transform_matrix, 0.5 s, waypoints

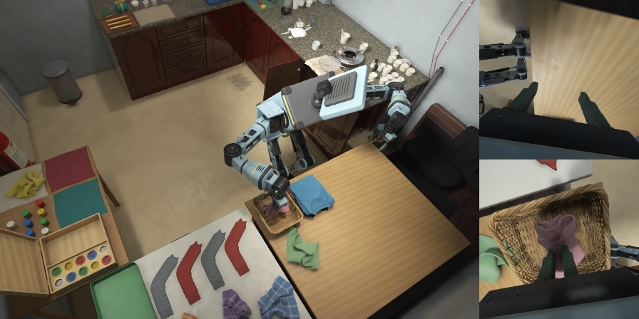R 500 -443 872, 0 0 -100, -100 -2 0, 14. L 430 283 908, 0 -34 -94, 100 0 0, 79. Base. Camera 1044 -974 2361, -49 27 -83, 45 89 3
right matrix: 0.020 -1.000 0.001 0.500 -1.000 -0.020 0.005 -0.443 -0.005 -0.001 -1.000 0.872; gripper: 0.014
left matrix: -0.001 1.000 0.000 0.430 0.941 0.001 -0.337 0.283 -0.337 0.000 -0.941 0.908; gripper: 0.079
base: 0.000 0.000 0.000

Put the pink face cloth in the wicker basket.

right matrix: 0.030 -0.999 0.012 0.514 -1.000 -0.030 0.005 -0.443 -0.004 -0.012 -1.000 0.839; gripper: 0.008
left matrix: -0.001 1.000 0.001 0.430 0.941 0.001 -0.337 0.283 -0.337 0.000 -0.941 0.908
